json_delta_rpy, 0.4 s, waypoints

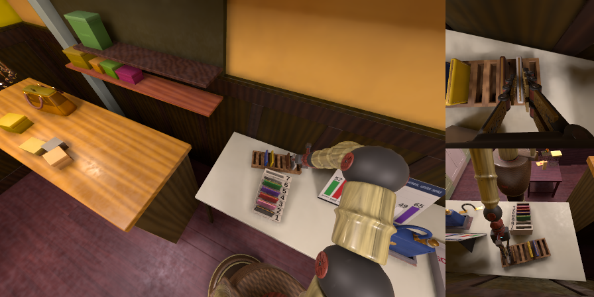R 753 292 88, 44 30 -85, 56 -83 0, 12. Camera 33 246 971, 42 41 -81, 70 -72 0

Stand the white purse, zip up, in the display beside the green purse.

{"arm": {"position": {"x": -17.8, "y": 1.7, "z": 108.2}, "rotation": {"roll": 0.0, "pitch": -0.1, "yaw": 16.4}, "grip": 0.06}}
